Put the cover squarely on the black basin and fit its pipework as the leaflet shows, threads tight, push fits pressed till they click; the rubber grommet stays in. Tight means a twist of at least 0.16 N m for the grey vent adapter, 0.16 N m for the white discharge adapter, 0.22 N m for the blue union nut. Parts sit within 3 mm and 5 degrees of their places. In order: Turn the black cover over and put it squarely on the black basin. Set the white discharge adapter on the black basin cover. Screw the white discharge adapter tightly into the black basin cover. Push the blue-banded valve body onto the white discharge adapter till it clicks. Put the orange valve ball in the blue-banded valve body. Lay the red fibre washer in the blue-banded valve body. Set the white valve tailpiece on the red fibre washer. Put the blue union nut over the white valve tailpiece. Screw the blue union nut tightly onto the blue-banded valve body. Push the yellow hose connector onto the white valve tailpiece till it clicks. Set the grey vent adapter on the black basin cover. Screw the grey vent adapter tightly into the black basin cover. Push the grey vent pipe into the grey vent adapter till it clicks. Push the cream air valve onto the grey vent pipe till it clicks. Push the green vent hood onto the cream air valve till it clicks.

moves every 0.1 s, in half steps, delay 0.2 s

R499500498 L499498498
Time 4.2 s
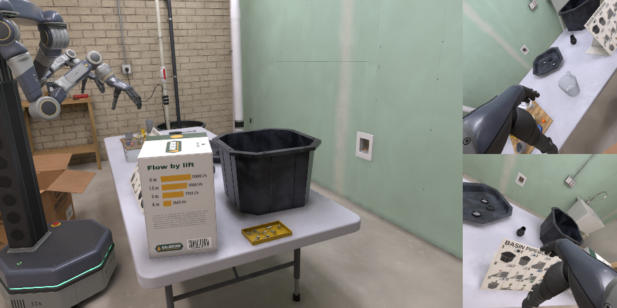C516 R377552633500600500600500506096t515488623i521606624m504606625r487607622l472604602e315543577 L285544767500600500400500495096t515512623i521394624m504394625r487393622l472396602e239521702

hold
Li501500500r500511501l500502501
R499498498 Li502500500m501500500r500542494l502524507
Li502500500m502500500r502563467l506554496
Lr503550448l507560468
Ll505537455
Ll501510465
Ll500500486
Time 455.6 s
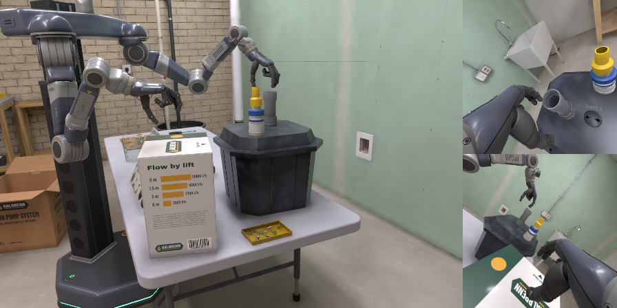C516 R446543517539591517583458537067t515506625i524588625m507587625r490540566l479539559e364568516 L530531609500600500409500542072t515496624i524410625m506410625r490459566l479461560e458528651

L455526593501486502500
L455526593501486502500
L455526593500484500500
L453528594500484500500e443532529
L455528593501484502500
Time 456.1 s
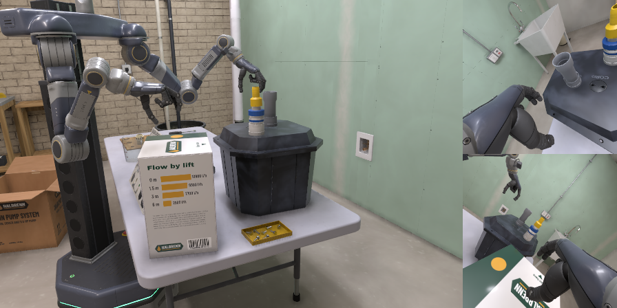C516 R446543517539591517583458537067t515506625i524588625m507587625r490540566l479539559e364568516 L518538635501600500404501528072t515497624i524409625m506409625r490459566l479461560e444541662

L455526593501482502500
L455524593500482500500
L455526593500482500500
L455526593501482502500
L456526592501480502500
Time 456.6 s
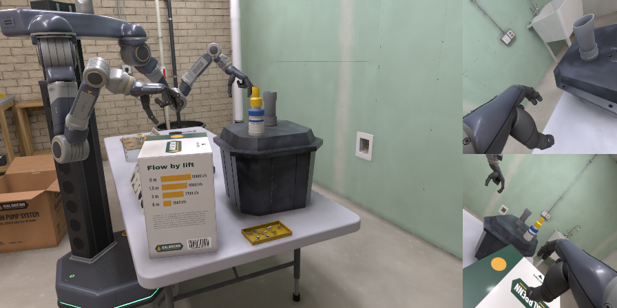C516 R446543517539591517583458537067t515506625i524588625m507587625r490540566l479539559e365568516 L506546661501600499401501512072t515497624i524409625m506409625r490459566l479461560e428549668

L457526593500480500500
L455526593502480499500e458512505
L455528593503480501500e460510504
L455532590500480500500e467508500
L461546580500482500500
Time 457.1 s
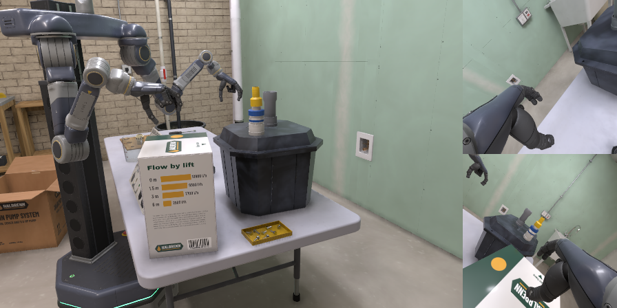C516 R446543517539591517583458537067t515506625i524588625m507587625r490540566l479539559e365568516 L494554687501600500400501493072t515497624i524409625m506409625r490459566l479461560e415554668

L469560563503486501500
L479570542502490499500
L488574522500494500500
L493562507
L497542502
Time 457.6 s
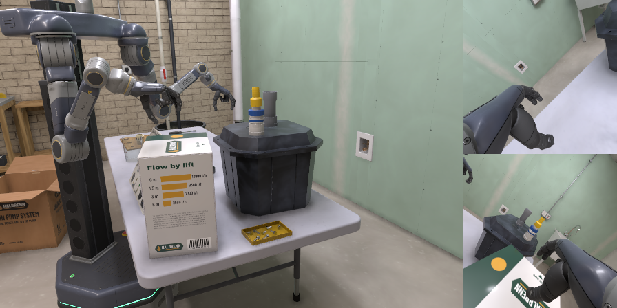C516 R446543517539591517583458537067t515506625i524588625m507587625r490540566l479539559e364568516 L485570705501600500402500479072t515497624i524409625m506409625r490459566l479461560e407559665

L498522501
hold
hold
hold
B498503504
B494510513
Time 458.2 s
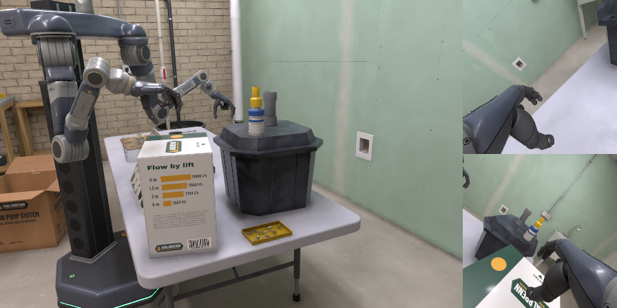C516 R446543517539591517583458537067t515506625i524588625m507587625r490540566l479539559e364568516 L485579706500600500402500479072t515497624i524409625m506409625r490459566l479461560e405561660

B488519526
B483527538
B477535548
L498502504 B473541556
B469546564
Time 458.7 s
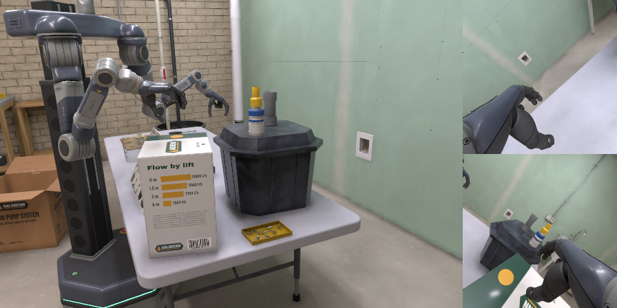C516 R449543531537591520580458543067t515506625i524588625m507587625r490540566l479539559e367568525 L474578723500600500404500472072t515497624i524409625m506409625r490459566l479461560e397561672

B466549570
B464552573
B464553575
B464553575
B464551573
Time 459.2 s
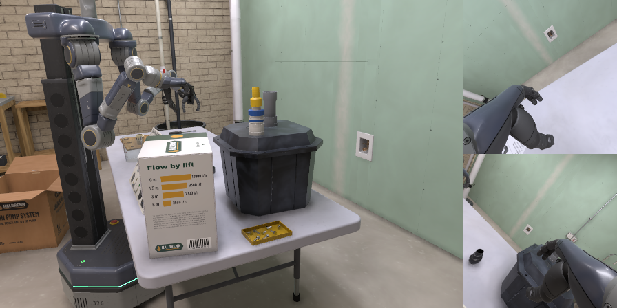C516 R450543586531591529567458561067t515506625i524588625m507587625r490540566l479539559e372568559 L426579777500600500414500449072t515497624i524409625m506409625r490459566l479461560e365561708

B466548568
B470544562
B475539555
B479532545
B484525534
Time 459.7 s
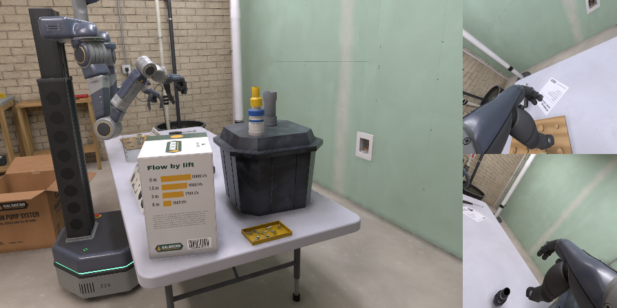C516 R435542642522591536548458577067t515506625i524588625m507587625r490540566l479539559e368568595 L361579820500600500431500427072t515497624i524409625m506409625r490459566l479461560e321561737

B490517523
B495508511
hold
hold
hold
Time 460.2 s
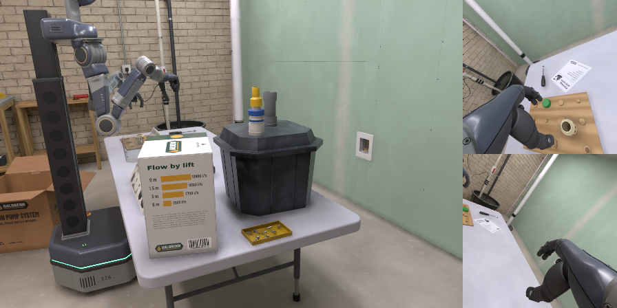C516 R424542665518591538538458582067t515506625i524588625m507587625r490540566l479539559e363568610 L330579833501600500440500420072t515497624i524409625m506409625r490459566l479461560e300561745

hold
hold
hold
hold
hold
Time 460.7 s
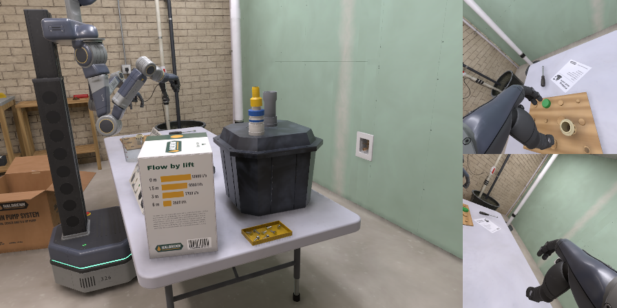C516 R425543664518591538538458582067t515506625i524588625m507587625r490540566l479539559e364568610 L330579832500600500440500420072t515497624i524409625m506409625r490459566l479461560e300561745

L498528501
L496560505
L494584509
L494596509
L494598506
